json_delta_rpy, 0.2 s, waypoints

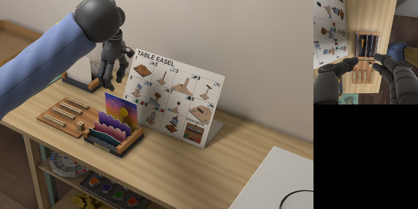R 660 -562 269, -6 4 -100, -93 36 7, 40, tips 0 -32 176, 15 31 178, -15 31 178. Base. Camera -790 -1045 1269, 79 17 -59, 21 -98 0

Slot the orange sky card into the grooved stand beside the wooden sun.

{"arm": {"position": {"x": -1.7, "y": 0.4, "z": 2.7}, "rotation": {"roll": 0.0, "pitch": 0.3, "yaw": 0.0}, "thumb": {"thumb_x": 0.0, "thumb_y": -0.1, "thumb_z": 0.0}, "index": {"index_x": 0.0, "index_y": 0.1, "index_z": -0.1}, "middle": {"middle_x": 0.0, "middle_y": -0.1, "middle_z": -0.1}}, "base": {"forward": -0.3, "left": 0.8, "turn_left": 0.0}}
